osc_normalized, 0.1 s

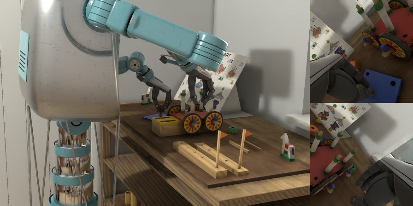R 432 -105 924, 3 -1 -100, 98 21 2, 21, tips 15 29 124, 21 65 125, 4 65 125. L 421 208 819, 0 0 -100, -99 15 0, 3, tips 15 -37 124, 21 -53 126, 4 -55 126. Base. Camera -366 -1599 1307, 38 90 -23, 92 -38 2

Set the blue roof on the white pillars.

[0.000, 0.000, 0.000, 0.000, 0.000, 0.000, 0.55, 0.000, 0.000, 0.000, 0.000, 0.000, 0.000, 0.000, 0.000, 0.000, 0.000, 0.000, 0.000, 0.000, 0.000, 0.000, 1.00, -0.001, 0.018, 0.009, 0.005, -0.010, 0.001, -0.001, -0.001, 0.006, 0.000, 0.000, 0.000]
